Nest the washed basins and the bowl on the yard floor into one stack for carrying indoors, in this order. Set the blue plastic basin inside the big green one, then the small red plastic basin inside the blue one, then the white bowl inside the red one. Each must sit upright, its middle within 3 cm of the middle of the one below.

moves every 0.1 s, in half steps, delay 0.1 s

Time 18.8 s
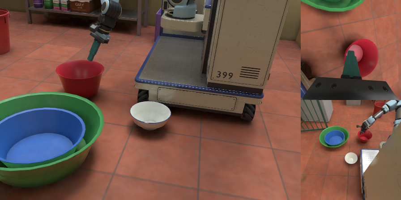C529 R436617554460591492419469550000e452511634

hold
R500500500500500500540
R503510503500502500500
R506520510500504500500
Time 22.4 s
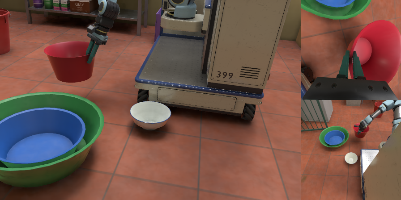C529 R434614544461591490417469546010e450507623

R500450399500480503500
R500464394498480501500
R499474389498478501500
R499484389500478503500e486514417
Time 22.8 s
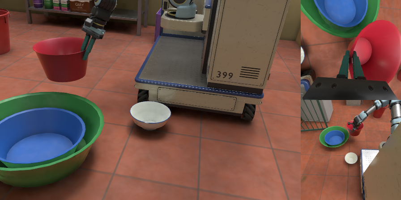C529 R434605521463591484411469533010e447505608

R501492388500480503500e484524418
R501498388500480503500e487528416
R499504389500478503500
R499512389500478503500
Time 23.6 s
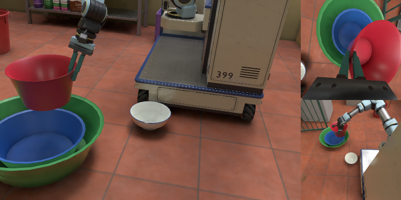C529 R434609476468591474405468504010e444517576

R500572423500480503500
R499584448500484503500
R499582469498488501500
R501562486498492501500
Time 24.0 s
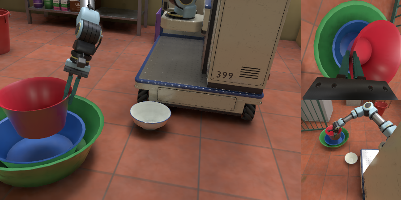C529 R434624460472591470406467490010e445532561

R499538496
R500516500
hold
hold
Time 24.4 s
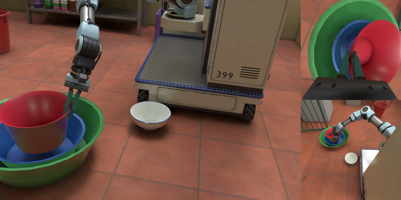C529 R434634457473591468406467487010e446538559

R498496501500498503500
hold
R498504501
R497514503
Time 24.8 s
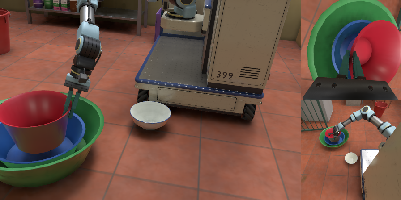C529 R434634458472591468407467486010e445538559

R495528504
R494544505
R495550504498502501500
R497542503e500534494
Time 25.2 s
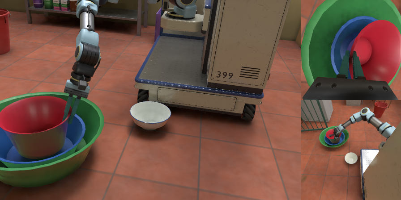C529 R433643458472591468407467487010e445544558

R498532501e502526496
R498522501e502520493
R500514500501500502500e502514499
Re502506496
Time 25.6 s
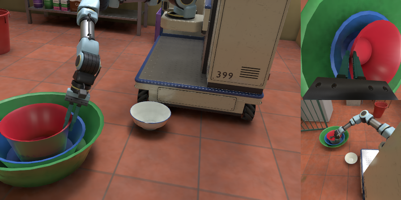C529 R433649459472591468407467487010e446548558

hold
hold
hold
R500498500500500500519
hold
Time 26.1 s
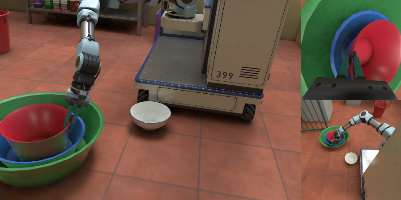C529 R433649459472591469407467487010e446549557

hold
hold
hold
hold
R501494502
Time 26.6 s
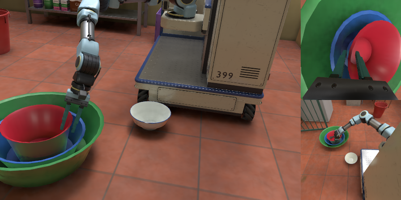C529 R433649458472591469407467487029e446549557

R504484505
R508470509
R513452515
R516440518
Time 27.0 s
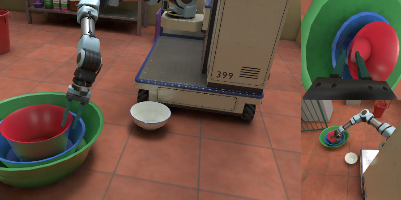C529 R434645460472591468407466487029e445546558

R517436517
R515446511
R509462508
R507480505
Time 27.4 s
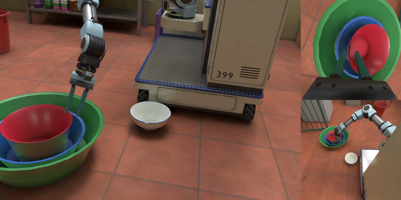C529 R437632463472591468407466487029e444535563

hold
R500496500
hold
hold
R508500509499502496500
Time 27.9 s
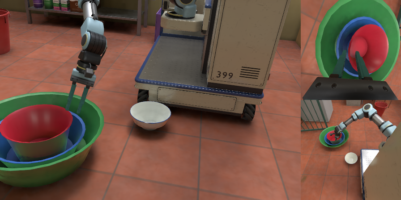C529 R438631463472591469407466487029e444534563

R518500521499506493503
R534502542497512487500e488504537
R550502560496518480500e482506558
R560504575496520477500e481508567
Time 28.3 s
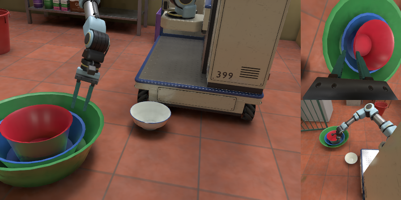C529 R443632470477592469404474494032e443534568

R565506581496522474504e484504570
R568508584496524471500e485510577
R569506586496524471500e487514580
R571506584496522474500e490520583
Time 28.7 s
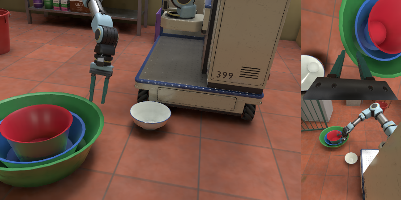C529 R457633487490594468401493511036e439536583

R569508583496522474503
R569512583496522471500
R568518581496522471500
R567528580496522474500
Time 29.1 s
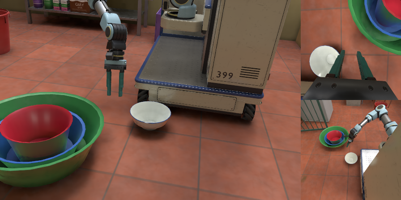C529 R473636505503594465405513527039e438541601

R564538577497522476500e512568587
R555544566497518479500e518576582
R544546554497514481500
R533538538498510486500
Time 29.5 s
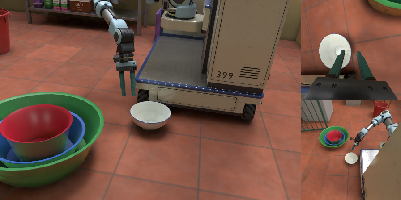C529 R485644521513591461413530540039e441554620

R520524523499506493500
R508510509500504497500
hold
R500500500
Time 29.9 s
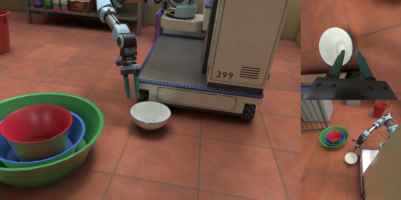C529 R489649525516590460417534544039e443562627

hold
R500500500
R500506497
R500514494
R504530489
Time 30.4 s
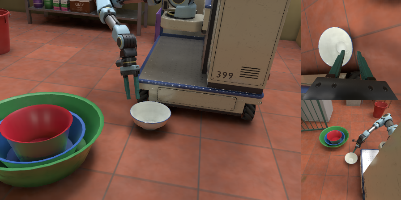C529 R489650524516590460417534544039e443562627

R505542482
R507546481
R507544481
R505534485
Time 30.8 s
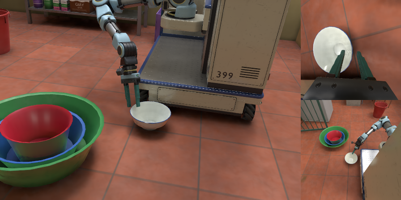C529 R490659521516590460417534544039e444569623

R505520490e503522492
R502508496e504516499
hold
hold
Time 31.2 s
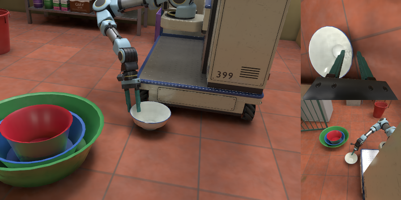C529 R491663519516590460417534544039e444575620

hold
R500498500500500500461
hold
hold
hold
